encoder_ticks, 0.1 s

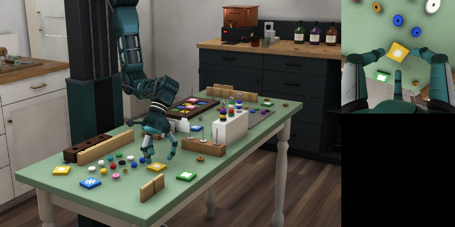R joints 20 6 100 -36 -88 -118, 405 -185 51, 0 0 -100, -6 100 0, 69, tips 0 -42 152, 37 22 152, -37 21 152. Torso joints 768. Base. Camera 1330 -1225 644, -61 74 -30, 77 63 -2
2278,2112,3191,1637,1051,707,69,0,-42,152,37,22,152,-37,21,152,768,0,0,2048

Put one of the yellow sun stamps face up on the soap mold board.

2277,2112,3184,1636,1053,713,69,0,-43,152,37,22,152,-37,22,152,768,0,0,2048
